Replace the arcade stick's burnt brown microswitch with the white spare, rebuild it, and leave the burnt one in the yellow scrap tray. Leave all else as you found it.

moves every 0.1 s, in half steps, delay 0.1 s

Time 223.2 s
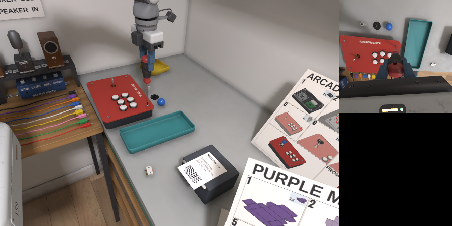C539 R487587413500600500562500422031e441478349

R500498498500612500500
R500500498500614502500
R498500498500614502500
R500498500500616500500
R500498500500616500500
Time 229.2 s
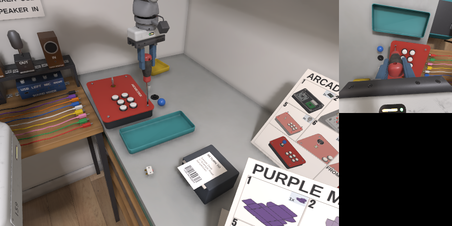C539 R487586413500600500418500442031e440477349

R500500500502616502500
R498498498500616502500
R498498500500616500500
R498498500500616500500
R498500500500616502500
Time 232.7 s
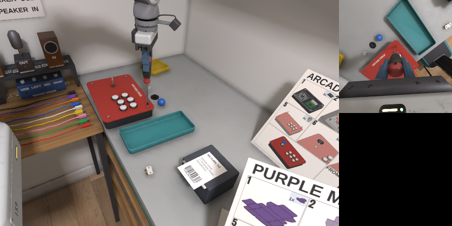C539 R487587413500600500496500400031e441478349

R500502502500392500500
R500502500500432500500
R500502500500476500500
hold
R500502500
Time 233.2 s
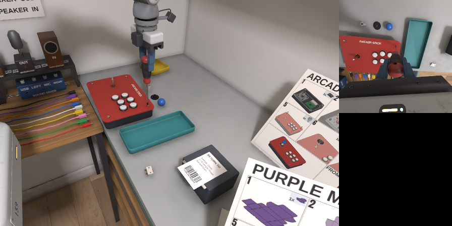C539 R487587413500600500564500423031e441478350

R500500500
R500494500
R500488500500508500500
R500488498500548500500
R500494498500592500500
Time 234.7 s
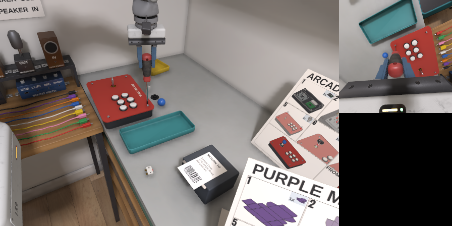C539 R487586413500600500400500493031e440477349

R498498500500616500500
R498500500500616500500
R498500500500616502500
R500498500500616502500
R500498500500616500500
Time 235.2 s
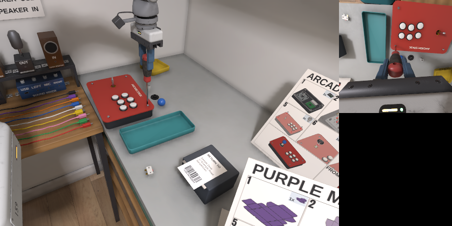C539 R487586413500600500447500585031e440477349

R500498500502616500500
R500500502502616500500
R500500500500616500500
R500500500500614500500
R500500500502608500500
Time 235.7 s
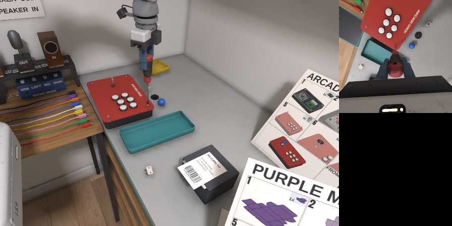C539 R487586413500600500550500587031e440477349

R500506500502568500500
R500510500500516500500
R500508500498456500500
R500504500500410500500
R498502500500388500500
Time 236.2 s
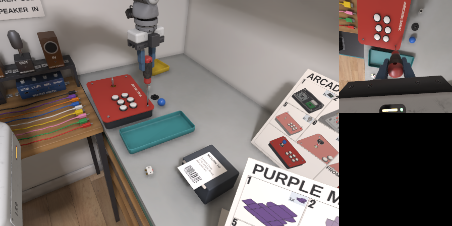C539 R487587413500600500571500571031e441478349

R498502500500384498500
R498502500500384498500
R500502500500384500500
R500502500500384500500
R500502500500384500500
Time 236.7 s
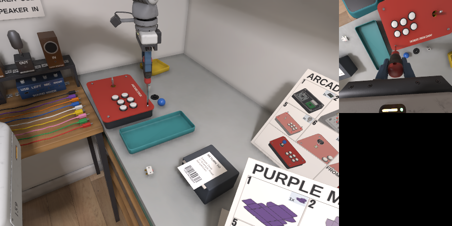C539 R487587413500600500472500596031e441478349

R500502500500384500500
R500502500500384500500
R500502500500384500500
R500502500500384500500
R500502500500384500500
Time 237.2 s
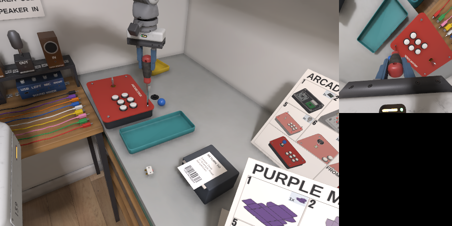C539 R487587413500600500401500510031e441478349

R500502500500384500500
R500502500500384500500
R500502500500384500500
R500502500500384500500
R500502502498384498500
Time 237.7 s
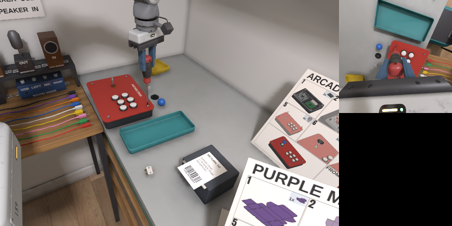C539 R487587413500600500436500423031e441478349

R500502502498384498500
R500502500500384500500
R500502500500384500500
R498502500500392498500
R498502500500432498500
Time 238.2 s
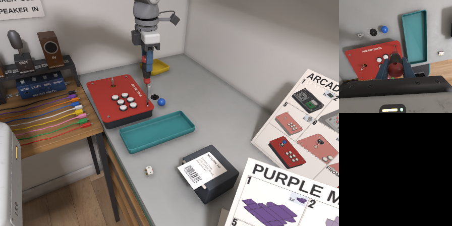C539 R487587413500600500547500412031e441478349

R500502500500476500500
hold
hold
R500494500500500500500
R500488500500508500500
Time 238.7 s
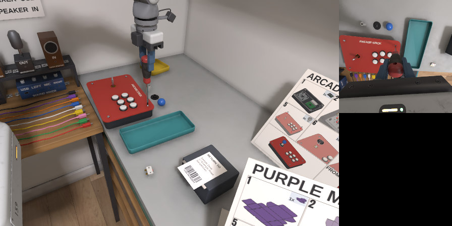C539 R487587413500600500564500423031e441478349

R500488500500548500500
R500494500500592502500
R500498498500612502500
R500500498500616500500
R500500498500616500500
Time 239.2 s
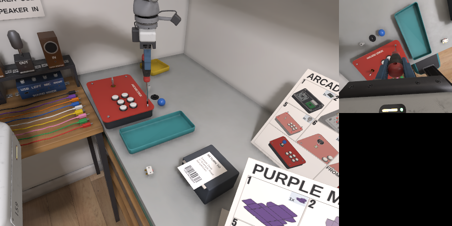C539 R487586413500600500502500400031e441477349

R500498500500616500500
R500498498500616502500
R498500498500616502500
R498500498500616500500
R498500500500616500500
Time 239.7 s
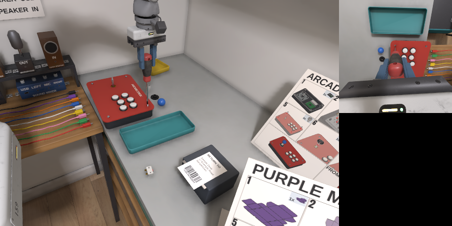C539 R487586413500600500413500452031e441477349

R498498500500616500500
R500498500500616502500
R500498500502616502500
R500500500502616500500
R498498500500616500500
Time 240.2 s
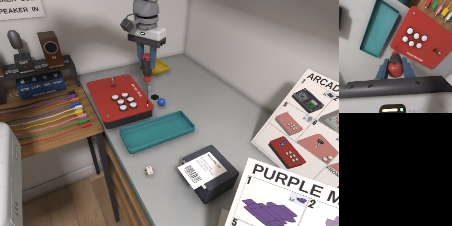C539 R487586413500600500411500545031e440477349

R498498500500616500500
R500500502500616502500
R500500500502616502500
R500498500500616500500
R498498500500616500500
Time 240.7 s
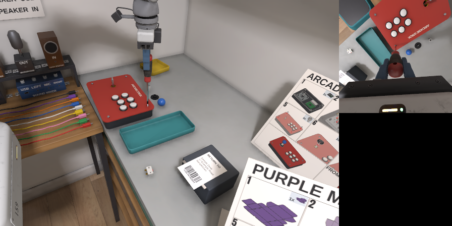C539 R487586413500600500509500600031e440477349

R500500502500616500500
R500500500502608500500
R500506500502566500500
R500512500500516500500
R500510500500456500500
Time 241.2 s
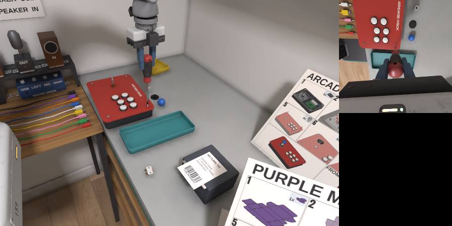C539 R487587413500600500579500561031e440477349

R500502500500410500500
R498502500500388500500
R498502500500384498500
R498502500500384498500
R500502500500384500500
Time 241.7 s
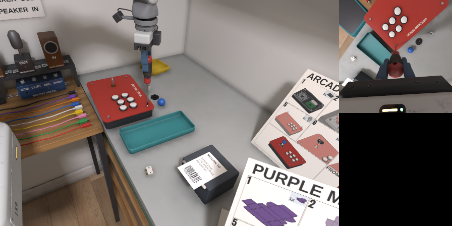C539 R486587413500600500505500600031e440478349

R500502500498384500500
R500502500500384500500
R500502498500384500500
R500502500500384500500
R500502500500384500500
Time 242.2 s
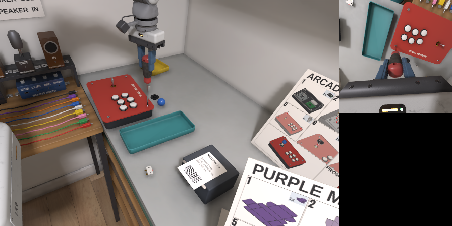C539 R487587413500600500414500551031e441478349

R500502500500384500500
R500502500500384500500
R500502500500384500500
R500502500500384500500
R500502500500384500500
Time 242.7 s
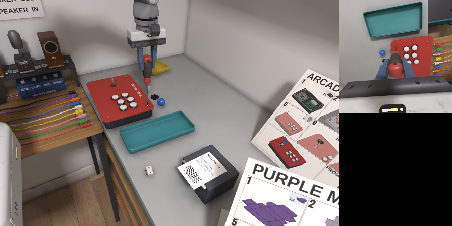C539 R487587413500600500415500448031e441478349

R500502502498384500500
R500502502498384498500
R498502500500384498500
R500502500500384500500
R500502500500384500500
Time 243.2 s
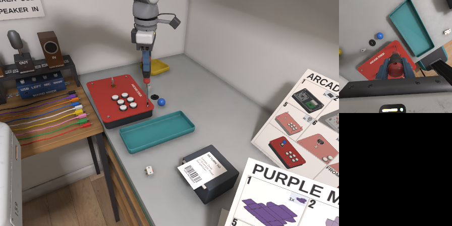C539 R487587413500600500506500400031e441478349

R500502500500392500500
R498502500500432500500
R500502500500474500500
hold
R500502500
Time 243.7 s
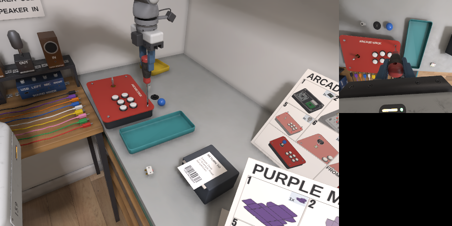C539 R487587413500600500564500423031e441478349

hold
R500494500
R500488500500510500500
R500488500500550500500
R500494498500592500500
R500498500500612500500
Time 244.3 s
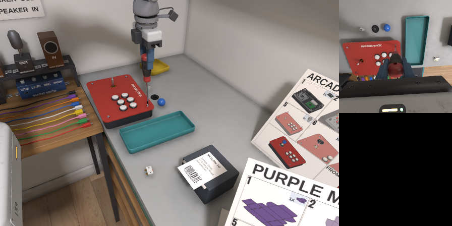C539 R487585413500600500543500410031e440477349

R500500498500616502500
R500500498500616502500
R500498498500614500500
R498498500500614500500
R498498500500616500500
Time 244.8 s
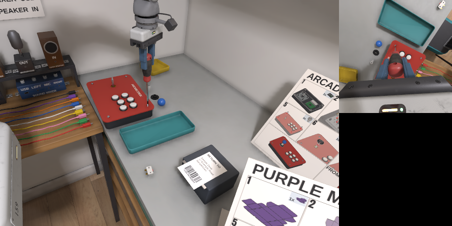C539 R487585413500600500441500419031e441477349

R500500498500616502500
R500500498502616502500
R498500500500616500500
R498498500500616500500
R498498500500616500500
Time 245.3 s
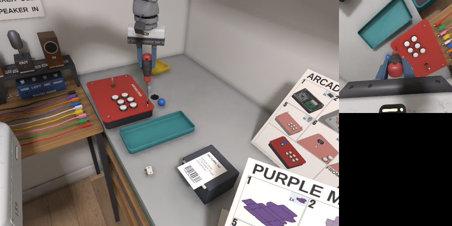C539 R487586413500600500401500514031e440477349

R500498500502616502500
R498498500502616502500
R498500500500616502500
R498500500500616500500
R500500502500616500500
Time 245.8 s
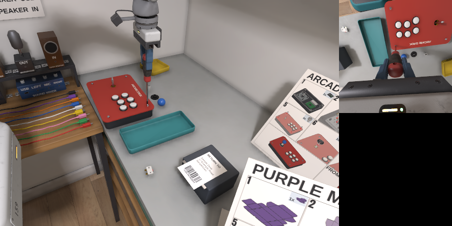C539 R486586413500600500466500594031e440477349

R500498502500616500500
R500498500500616502500
R500498500502616500500
R502500500502608500500
R500506500500568500500
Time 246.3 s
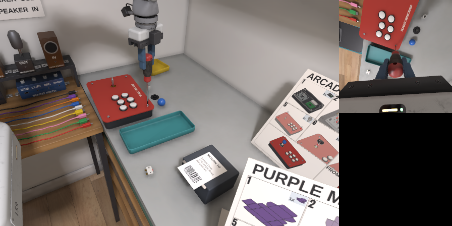C539 R487585413500600500567500575031e440477349

R500512500500518500500
R498510500500456500500
R498504500500408500500
R498502500500388500500
R500502500500384500500
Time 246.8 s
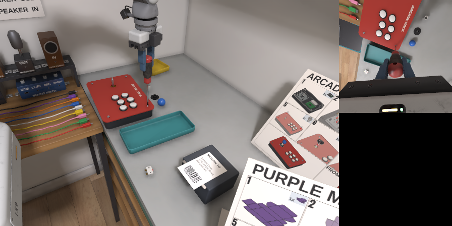C539 R487587413500600500546500589031e441478349

R500502500500384500500
R500502500500384500500
R500502500500384500500
R500502500500384500500
R500502500500384500500
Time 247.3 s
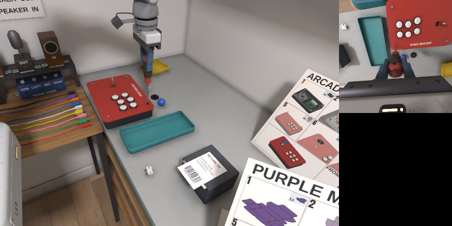C539 R487587413500600500443500582031e441478349

R500502500500384500500
R500502500500384500500
R500502500500384500500
R500502500500384500500
R500502500500384500500
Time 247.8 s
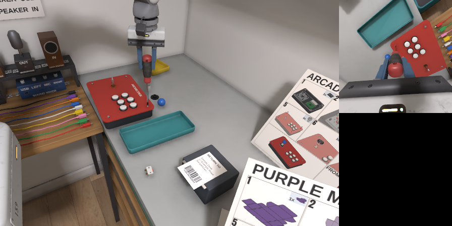C539 R487587413500600500401500488031e441478349

R500502500500384498500
R500502500500384498500
R500502500500384500500
R500502500498384500500
R500502500498384498500
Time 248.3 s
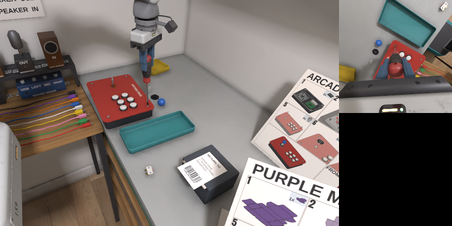C539 R487587413500600500464500407031e441478349

R500502500500384498500
R500502500500384500500
R500502500500392500500
R500502502500432498500
hold
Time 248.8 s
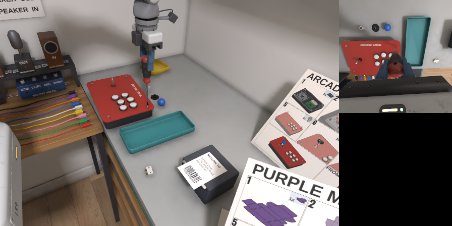C539 R487587413500600500560500420031e441478349

R500502500500496500500
hold
hold
R500494500
R500488500500508500500
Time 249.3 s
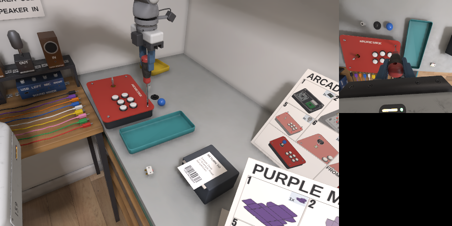C539 R487587413500600500564500423031e441478349

R500488500500546500500
R500494500500586500500
R500498500500606502500
R500500498500608502500
R500500498500608500500
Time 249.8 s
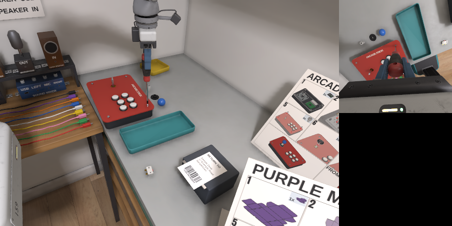C539 R487585413500600500506500400031e440477349

R500498498500608500500
R498498500500608500500
R498500500500602502500
R498506500500564500500
R500512500500516500500
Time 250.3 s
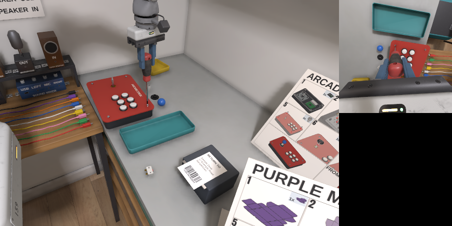C539 R487585413500600500426500433031e440477349

R500510500500458500500
R502504500500414500500
R502502500500396500500
R500502500500392500500
R500502500500392498500
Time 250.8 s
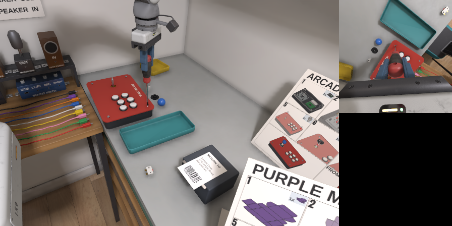C539 R487587413500600500460500408031e441478349

R500502500500392498500
R500502500500390498500
R500502500500398500500
R500502500500436500500
hold
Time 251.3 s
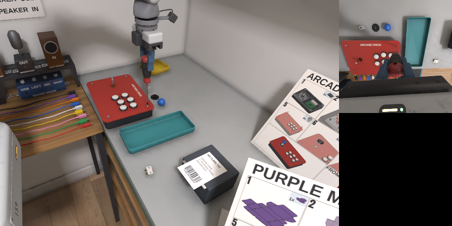C539 R487587413500600500556500417031e441478349

hold
hold
R498474502500504500500
R498448504500512500500
R493444509500530500500
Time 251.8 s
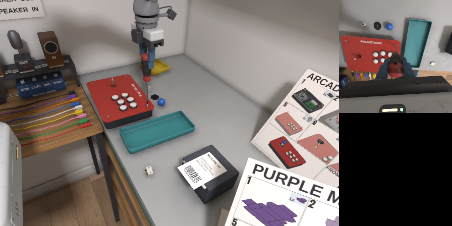C539 R487584414500600500562500422031e440477349

R490462515500548500500
R487482525500568500500
R482494530500586500500
R480498534500600500500
R480498536500608502500
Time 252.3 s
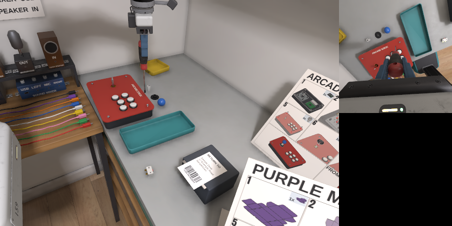C539 R484577419500600500507500400031e438476349

R479498538500610502500
R480498536500612500500
R478500536502612500500
R477500538502612500500
R479498538502614502500
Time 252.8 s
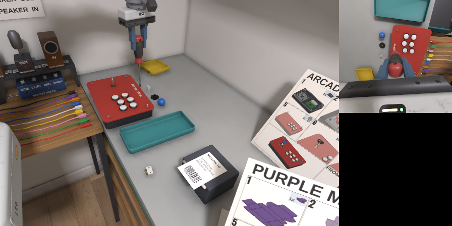C539 R478577429500600500418500443031e436479354

R477500538500614502500
R478500536500612502500
R477498538500612502500
R479498538502612502500
R479500538502612500500
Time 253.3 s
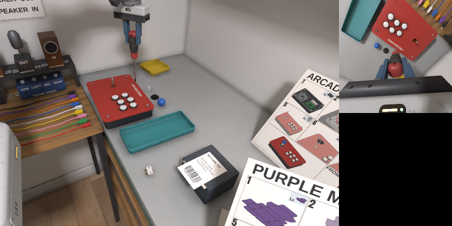C539 R473577439500600500406500534031e434484361

R477500538500614500500
R477498538500614502500
R480498536500612502500
R480498536502612500500
R479500538502612500500
